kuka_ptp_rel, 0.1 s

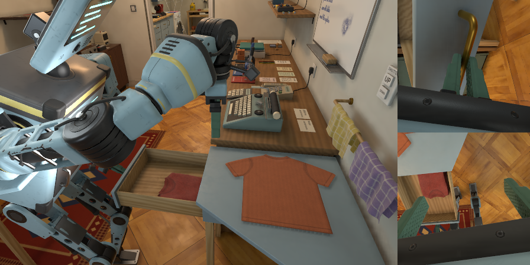R joints 132 14 -73 59 93 -115 48, 588 -116 1155, 0 0 -100, 0 -100 0, 110. L joints 31 48 -118 116 -73 -95 25, 115 206 662, 85 -12 -51, -51 6 -86, 10. Torso joints 407. Base. Camera 590 -640 1459, -8 83 -55, 100 7 -4

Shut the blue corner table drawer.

R: PTP_REL {A1 -0.02, A2 -0.05, A3 -0.03, A4 -0.18, A5 -0.04, A6 0.02, A7 -0.13}
L: PTP_REL {A1 0.59, A2 0.14, A3 0.50, A4 0.45, A5 0.68, A6 0.65, A7 -0.34}
L: GRIP(0.0)
